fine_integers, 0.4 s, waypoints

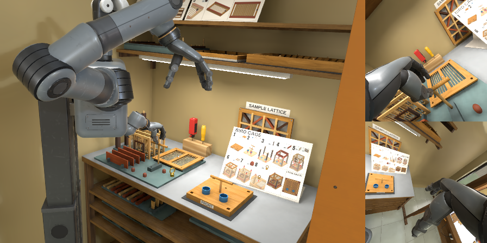R 301 -241 1441, 0 0 -100, 100 0 0, 96, tips 17 -13 122, 29 106 123, 6 107 125, -18 107 121. L 326 434 1013, 26 22 -94, -72 -60 -34, 26, tips 16 -26 123, 25 -68 125, 6 -68 125, -13 -40 66. Camera 94 -1093 1588, 22 93 -29, 98 -21 6
30058,-24134,144060,22215,22214,-4,9600,1685,-1273,12193,2906,10600,12348,560,10703,12460,-1797,10682,12107,32607,43368,101282,-25520,11991,-2093,2611,1622,-2550,12334,2546,-6836,12491,560,-6787,12458,-1309,-4003,6635

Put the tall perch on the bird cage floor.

30060,-24124,144061,22227,22201,-8,9600,1682,-1267,12195,2905,10593,12351,560,10697,12462,-1797,10676,12109,32619,43325,98993,-25529,11968,-2250,2603,1630,-2469,12333,2566,-6857,12470,560,-6791,12455,-1313,-4003,6644
